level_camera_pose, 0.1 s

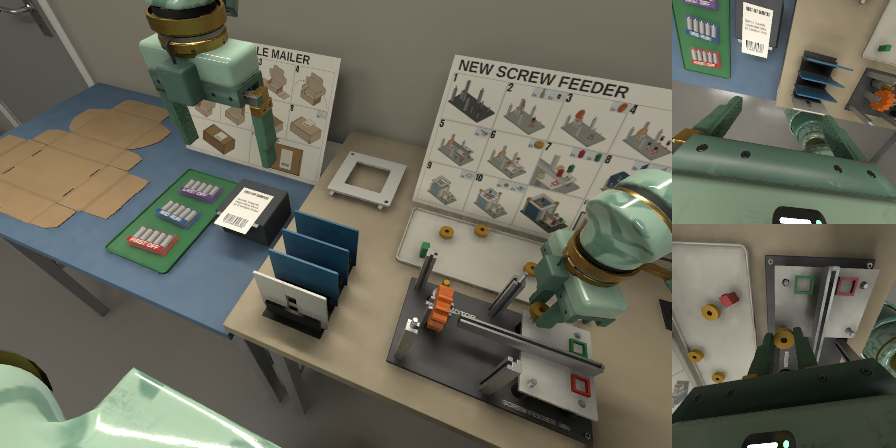R 306 450 215, 1 100 0, -13 0 -99, 27. L -138 249 344, 0 100 0, 92 0 -39, 110. Base. Camera 1383, 0 76 65, 100 0 0
R577612304501600500487500401027 L466562336500600500592500461110 B500500500

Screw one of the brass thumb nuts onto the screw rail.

R577615304501600500487500401000
